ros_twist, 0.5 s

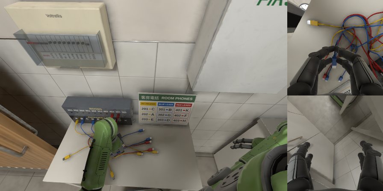R 242 -562 980, 0 0 -100, 77 64 0, 126, tips 18 -74 147, 18 74 147, -18 74 147, -18 -74 147. L 361 117 925, -1 -1 -100, 85 52 -1, 0, tips 19 3 146, 18 -6 148, -18 -14 146, -18 10 146. Base. Camera 109 -10 1650, 66 -7 -75, -11 -99 0

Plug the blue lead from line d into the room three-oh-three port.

right_twist: {linear: {x: 0.000, y: 0.000, z: 0.000}, angular: {x: 0.00, y: 0.00, z: 0.00}}
right_gripper: {position: 0.126}
right_thumb: {thumb_x: 0.000, thumb_y: 0.000, thumb_z: 0.000}
right_index: {index_x: 0.000, index_y: 0.000, index_z: 0.000}
right_middle: {middle_x: 0.000, middle_y: 0.000, middle_z: 0.000}
right_ring: {ring_x: 0.000, ring_y: 0.000, ring_z: 0.000}
left_twist: {linear: {x: 0.112, y: 0.138, z: 0.112}, angular: {x: 0.01, y: -0.01, z: 1.14}}
left_gripper: {position: 0.000}
left_thumb: {thumb_x: 0.000, thumb_y: 0.000, thumb_z: 0.000}
left_index: {index_x: 0.000, index_y: 0.000, index_z: 0.000}
left_middle: {middle_x: 0.000, middle_y: 0.000, middle_z: 0.000}
left_ring: {ring_x: 0.000, ring_y: 0.000, ring_z: 0.000}
cmd_vel: {linear: {x: 0.000, y: 0.000}, angular: {z: 0.000}}
